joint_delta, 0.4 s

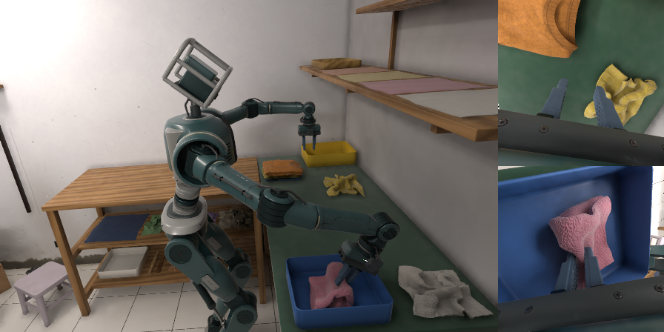R joints 73 52 -88 53 -88 104 -84, 432 -464 65, -50 4 -86, -86 7 51, 11. L joints 97 50 -100 67 96 -88 -78, 556 389 193, 0 0 -100, 100 -8 0, 39. Torso joints 394. Base. Camera 155 -1166 723, 5 93 -36, 99 -8 -7

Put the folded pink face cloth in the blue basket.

R477492506490488431497496 L500500500499500500500500 B500500500
